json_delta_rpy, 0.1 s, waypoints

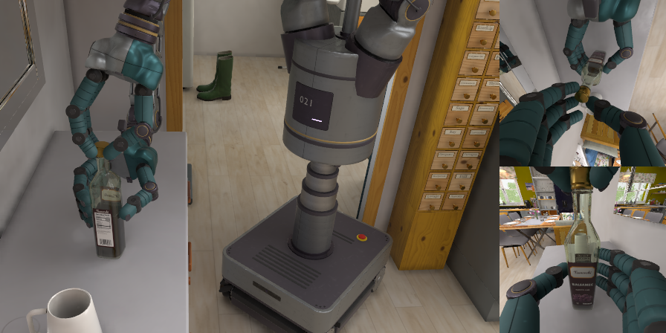R 998 -29 968, 80 56 -21, 57 -82 0, 56, tips 0 -42 231, 37 41 234, 0 42 235, -37 42 235. L 1010 -14 1144, 42 -3 -91, -58 76 -29, 14, tips 0 21 230, 37 -19 233, 0 -21 235, -37 -11 231. Camera 1553 772 1649, -70 -51 -51, -62 78 7

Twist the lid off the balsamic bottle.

{"right": {"position": {"x": 0.5, "y": 0.2, "z": -0.4}, "rotation": {"roll": -0.4, "pitch": -0.3, "yaw": -0.1}, "grip": 0.21, "thumb": {"thumb_x": 0.0, "thumb_y": 19.9, "thumb_z": -5.3}, "index": {"index_x": 0.0, "index_y": -10.6, "index_z": -2.4}, "middle": {"middle_x": 0.0, "middle_y": -10.6, "middle_z": -2.4}, "ring": {"ring_x": 0.0, "ring_y": -11.5, "ring_z": -2.7}}, "left": {"position": {"x": -3.5, "y": 1.3, "z": -1.3}, "rotation": {"roll": 0.8, "pitch": 0.3, "yaw": 15.0}, "grip": 0.00, "thumb": {"thumb_x": 0.0, "thumb_y": -14.8, "thumb_z": -6.8}, "index": {"index_x": 0.0, "index_y": 9.2, "index_z": -3.1}, "middle": {"middle_x": 0.0, "middle_y": 12.9, "middle_z": -4.4}, "ring": {"ring_x": 0.0, "ring_y": 0.3, "ring_z": -0.1}}}
